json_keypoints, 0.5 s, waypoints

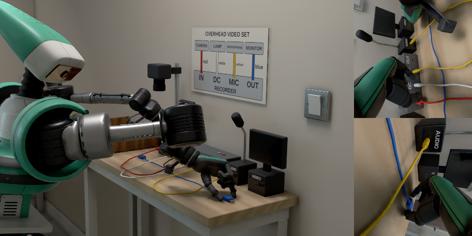R 566 -216 872, 0 -75 -66, 100 -2 1, 19, tips 14 23 124, 15 71 126, 7 43 74, -10 40 66, -21 39 60. L 587 69 944, 44 23 -87, -45 89 1, 19, tips 15 -22 125, 15 -70 125, 7 -43 74, -10 -40 66, -22 -39 60. Base. Camera -298 -1301 1351, 53 83 -18, 84 -54 0
{"right": {"points": [566.7, -126.5, 951.7, 546.6, -216.0, 871.9, 585.9, -216.7, 872.5], "thumb": [14.2, 22.9, 124.4], "index": [15.1, 71.1, 125.8], "middle": [6.6, 43.4, 74.3], "ring": [-10.1, 40.2, 66.5], "little": [-21.4, 39.0, 59.6]}, "left": {"points": [533.9, 41.0, 1047.9, 578.1, 86.6, 944.2, 595.9, 51.4, 943.8], "thumb": [14.7, -22.4, 124.5], "index": [15.0, -70.2, 125.3], "middle": [6.7, -43.4, 73.7], "ring": [-9.9, -40.1, 65.8], "little": [-21.6, -39.0, 60.0]}, "base": [0.0, 0.0, 0.000]}

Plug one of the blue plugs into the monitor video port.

{"right": {"points": [566.8, -126.6, 950.5, 552.0, -216.1, 870.7, 580.6, -216.7, 871.1], "thumb": [15.2, 30.2, 124.5], "index": [15.3, 62.3, 125.5], "middle": [6.6, 43.4, 74.4], "little": [-20.7, 39.1, 59.1]}, "left": {"points": [533.8, 41.2, 1047.8, 578.0, 86.8, 944.1, 595.8, 51.7, 943.7], "thumb": [14.6, -22.3, 124.5], "index": [14.8, -70.5, 125.4], "middle": [6.6, -43.7, 73.5], "ring": [-9.9, -40.1, 65.6], "little": [-21.4, -39.0, 60.1]}, "base": [-0.1, 0.0, 0.000]}
